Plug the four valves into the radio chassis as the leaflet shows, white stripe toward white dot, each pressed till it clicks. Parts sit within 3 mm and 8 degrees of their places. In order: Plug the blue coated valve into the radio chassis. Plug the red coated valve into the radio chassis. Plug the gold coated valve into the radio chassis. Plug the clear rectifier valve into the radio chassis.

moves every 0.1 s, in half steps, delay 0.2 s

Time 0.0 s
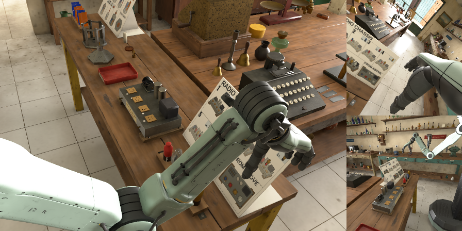C541 R570634364500600500590500543115t519487648i527625649m505626650r484626645e489640329

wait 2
Ri501500500m501500500r500488501
Ri502500500m502500500r500451492
Ri503500500m502500500r502430465
Rm502500500r503440438
Rr504472445
hold
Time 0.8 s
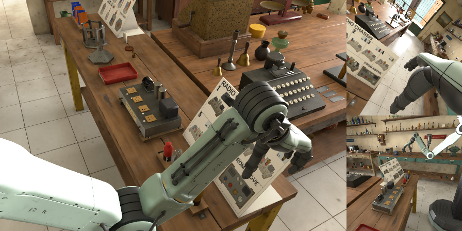C541 R570634364500600500590500543115t519487648i530625649m507626650r484563624e489640329

Rr500500491
Ri500499500
R492510508500502500500t500504501i500494501m500496500
R477526523500504500500t500507501i500491501m500493500
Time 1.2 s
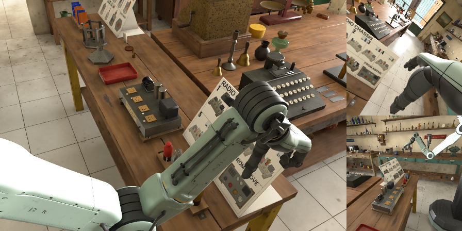C541 R570634364500600500590500543115t519487647i530625649m508626650r487548580e489640329

R458544540500506500500t500510501i500489500m500490500
R444558553500508500500t500510500i500489500m500489500
R437568561500510500500t500510500i500490500m500489500
R437570563500510500500t500510500i500490500m500489500
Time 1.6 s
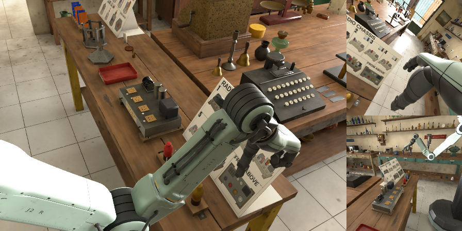C541 R564642370500600500592500540100t520496649i530613650m508617650r487548580e480647333

R435570563500510500500t500511500i500490500m500489500
R433572562500510500500t500511500i501489500m500489500
R432572564500510500500t500511500i501489500m500489500
R434570565500510500500t500510500i500489500m500489500
